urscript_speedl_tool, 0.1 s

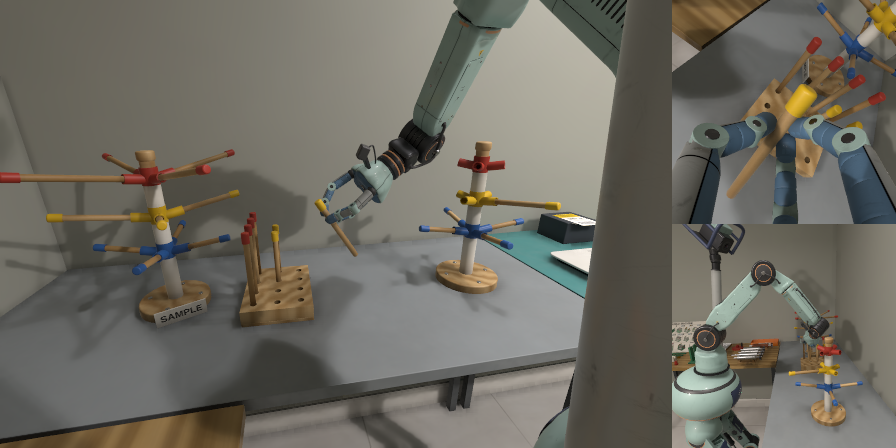R -15 184 593, -78 56 -29, -34 0 94, 10, tips 0 -16 148, 9 8 147, -9 7 147. Base. Camera 401, -1 33 95, 100 2 0

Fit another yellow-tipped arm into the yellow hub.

speedl(in_tool([-0.115, -0.104, -0.214, 0.42, -1.20, -0.17]), a=5)
rq_move(255)
set_thumb([0.000, 0.000, 0.000])
set_index([0.000, 0.000, 0.000])
set_middle([0.000, 0.000, 0.000])
set_base([0.000, 0.000, 0.00])
